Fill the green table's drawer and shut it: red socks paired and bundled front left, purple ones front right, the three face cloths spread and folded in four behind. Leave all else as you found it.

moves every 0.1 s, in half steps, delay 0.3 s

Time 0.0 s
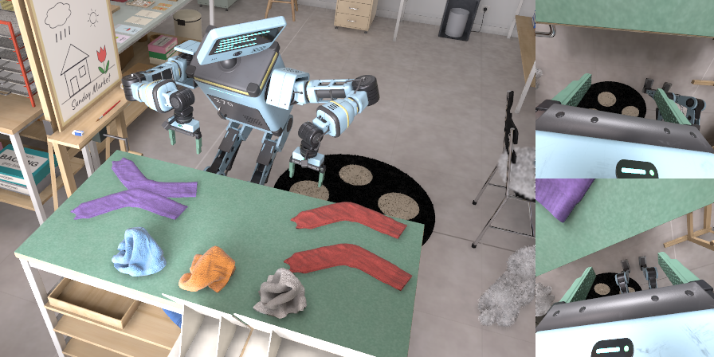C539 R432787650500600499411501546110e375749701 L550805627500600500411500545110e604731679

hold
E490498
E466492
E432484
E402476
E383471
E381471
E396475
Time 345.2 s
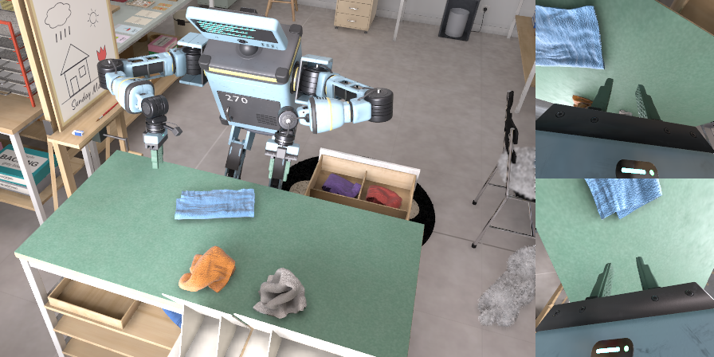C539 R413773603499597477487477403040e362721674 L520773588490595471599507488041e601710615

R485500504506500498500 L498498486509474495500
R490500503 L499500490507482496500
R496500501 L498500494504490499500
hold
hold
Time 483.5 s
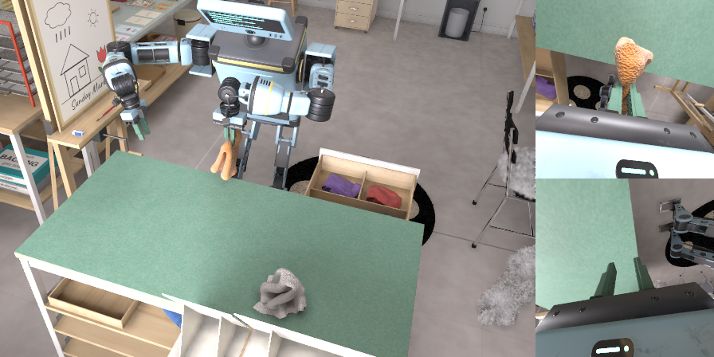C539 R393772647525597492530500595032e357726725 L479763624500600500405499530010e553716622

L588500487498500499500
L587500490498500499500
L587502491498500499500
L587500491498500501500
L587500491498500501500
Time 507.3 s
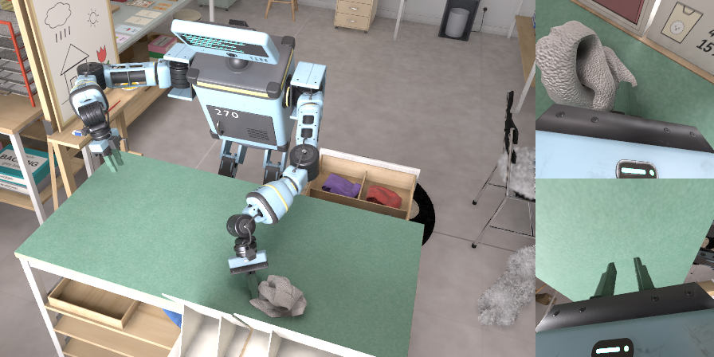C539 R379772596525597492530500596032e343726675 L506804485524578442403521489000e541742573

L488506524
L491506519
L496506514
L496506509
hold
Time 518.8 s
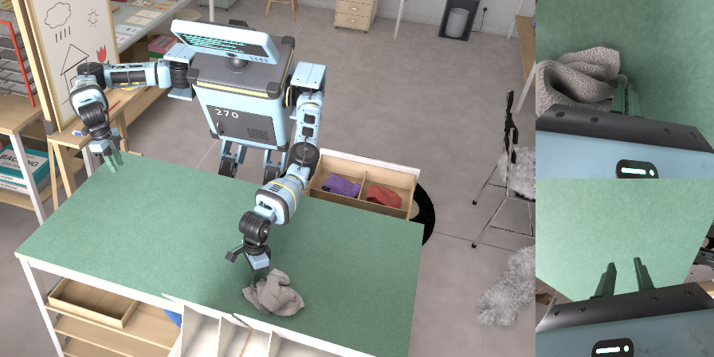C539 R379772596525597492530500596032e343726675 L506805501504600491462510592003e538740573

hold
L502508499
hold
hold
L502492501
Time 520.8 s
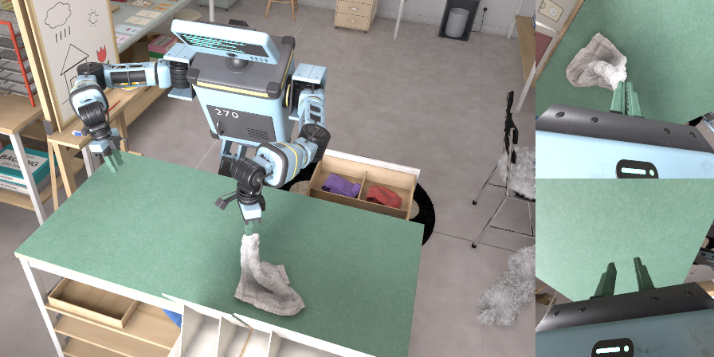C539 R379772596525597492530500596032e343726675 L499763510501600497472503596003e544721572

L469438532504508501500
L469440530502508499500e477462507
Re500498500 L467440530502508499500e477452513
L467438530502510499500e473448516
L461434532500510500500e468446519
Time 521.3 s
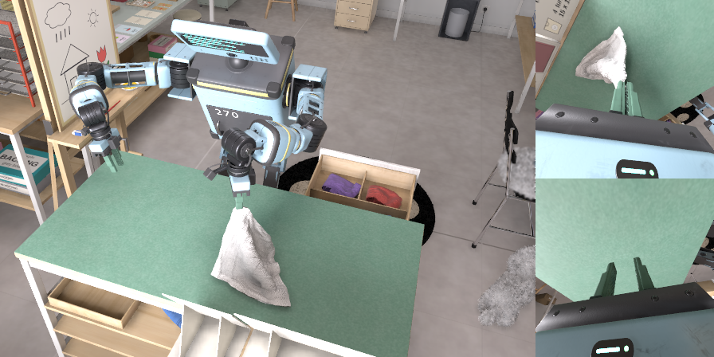C539 R379772596525597492530500596032e343726675 L490743519500600500480500598003e540712573

L459434532500510500500e460448522
L457440533500510500500
L454444534500510500500
L450452535500510500500
L447462534500510500500
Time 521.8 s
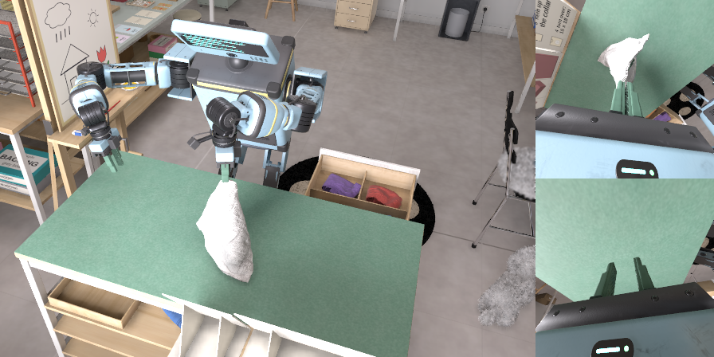C539 R379772596525597492530500596032e343725675 L479725528500600500489500599003e531698577

L445478532500512500500
L445492532500512500500
L451502526500510500500
L464506519500508500500
L480506510
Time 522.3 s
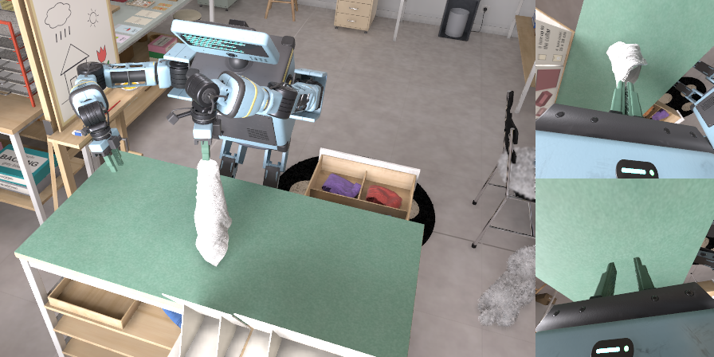C539 R379772596525597492530500596032e343725675 L466715536500600500498500600003e517692585

hold
hold
hold
hold
hold
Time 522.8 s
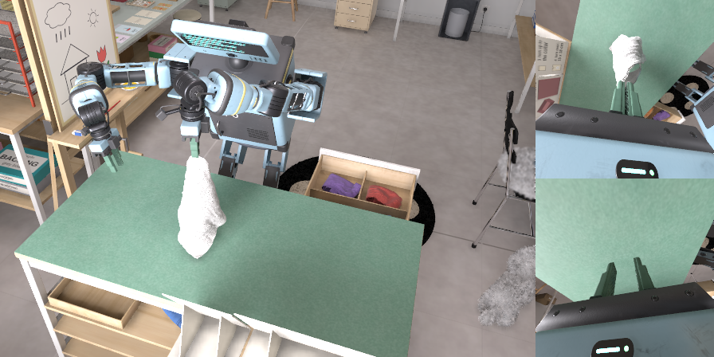C539 R379772596525597492530500596032e343725675 L458716540500600500504500600003e510692588

hold
hold
hold
hold
hold
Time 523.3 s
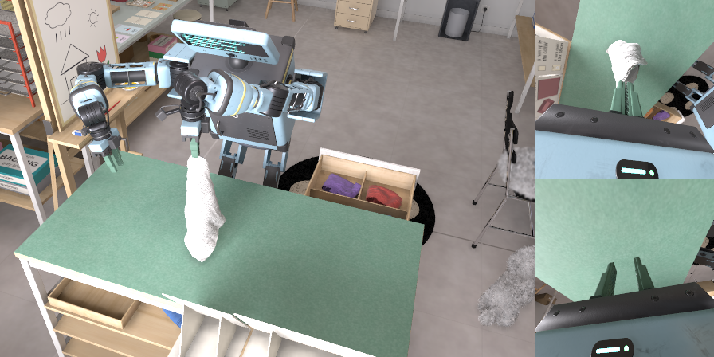C539 R379772596525597492530500596032e343725675 L458716540500600500504500600003e510692588

hold
hold
hold
hold
hold
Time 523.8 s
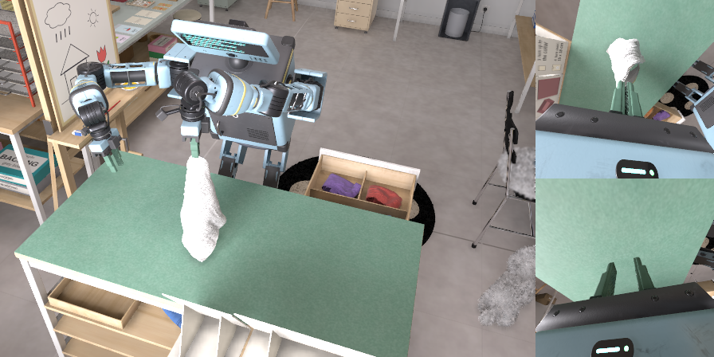C539 R379772596525597492530500596032e343725675 L458716540500600500504500600003e510692588

hold
hold
hold
hold
hold
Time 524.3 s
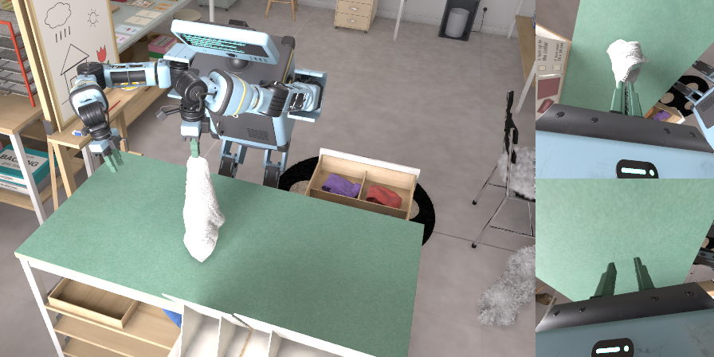C539 R379772596525597492530500596032e343725675 L458716540500600500504500600003e510692588

hold
hold
hold
hold
hold
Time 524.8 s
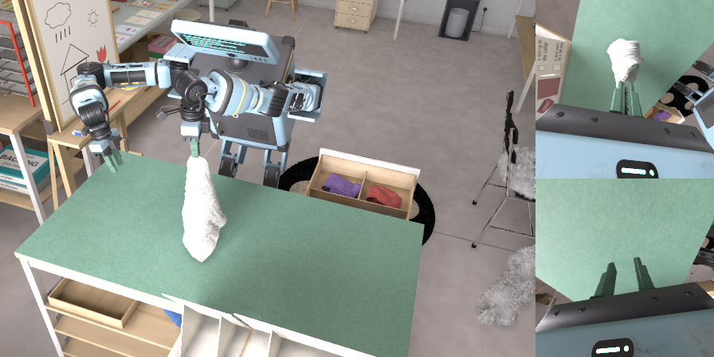C539 R379772596525597492530500596032e343725675 L458716540500600500504500600003e510692588

hold
hold
hold
hold
hold
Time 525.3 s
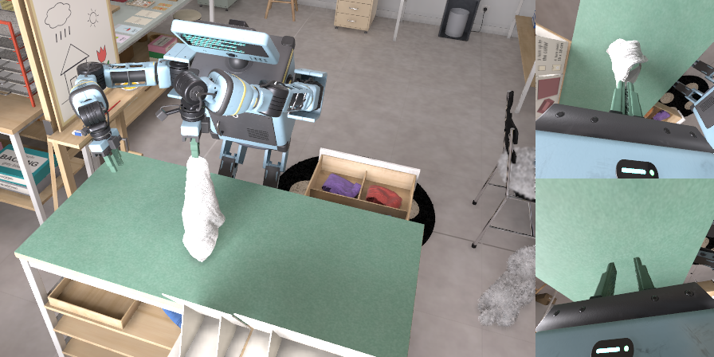C539 R379772596525597492530500596032e343725675 L458716540500600500504500600003e510692588

hold
hold
hold
hold
hold
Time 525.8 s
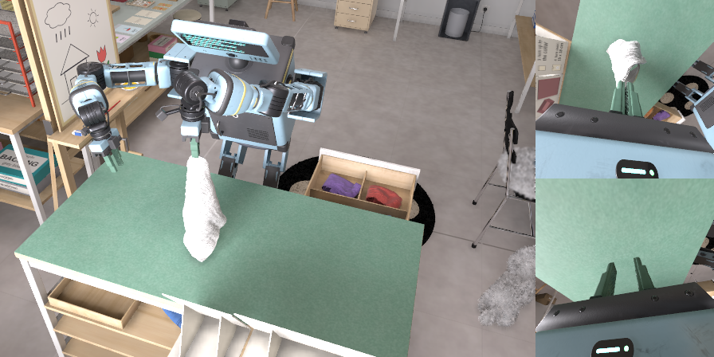C539 R379772596525597492530500596032e343725675 L458716540500600500504500600003e510692588

hold
hold
hold
hold
hold
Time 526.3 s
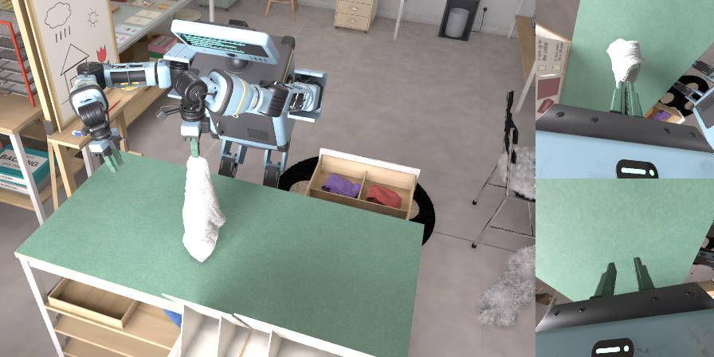C539 R379772596525597492530500596032e343725675 L458716540500600500504500600003e510692588

hold
hold
hold
hold
hold
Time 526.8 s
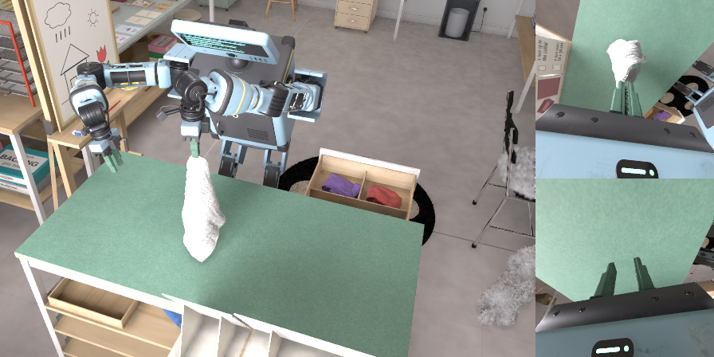C539 R379772596525597492530500596032e343725675 L458716540500600500504500600003e510692588

hold
hold
hold
hold
R505500495499502496500 L500500500500494500500
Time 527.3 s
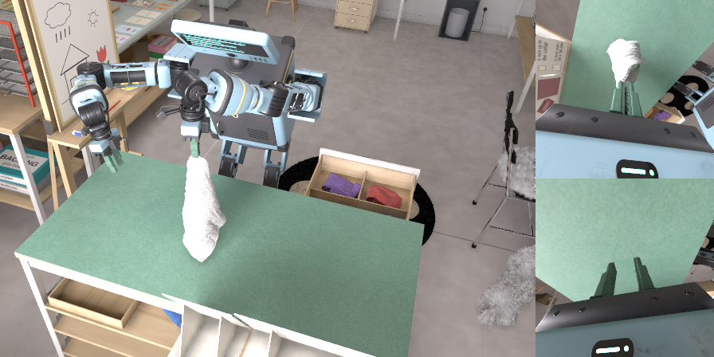C539 R379772596525597492530500596032e343725675 L458716540500600500504500600003e510692588

R511502488496502493503 L500500500500488500500
R518502482492504488500 L500498500500482500500
R524502476491506484500 L500498500500476500500
R526502474491506482500 L501498502500474500500
R526504474491504482500 L501500502500472500500
R524502474491506482500 L500500500500472500500
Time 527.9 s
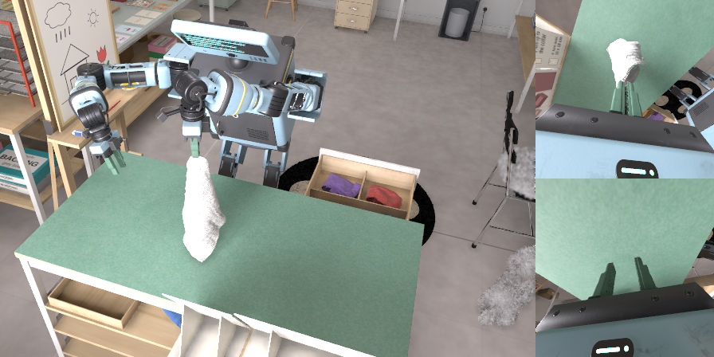C539 R382773593532594488532501595035e343726675 L458716540500600500493500600003e510692588

R524502474491506482500 L500500500500472500500
R524502474491506484500 L500500500500472500500
R526502474491506484503 L502500499500474500500
R523500473491506482500 L502500499500474500500
R524502474491506482500 L500500500500472500500
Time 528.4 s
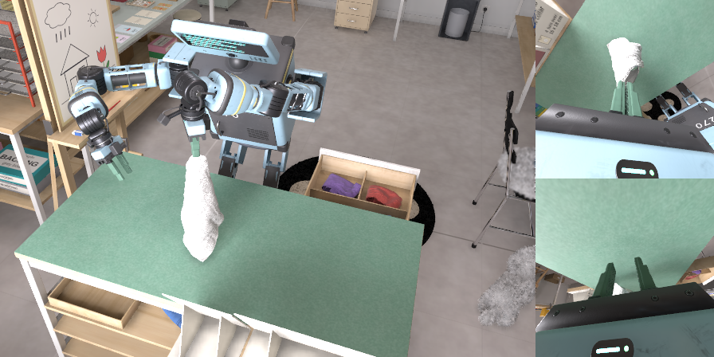C539 R389773586546586478537503593035e343729673 L458716541500600500467500594003e510692588

R524502474489506482500 L500498500500472500500
R524500474489506482500 L500498500500474500500
R524500474491506484500 L500500500500474500500e503492503
R524502474491504484500 L500500500500472500500
R522502475491504482500 L500498500500472500500
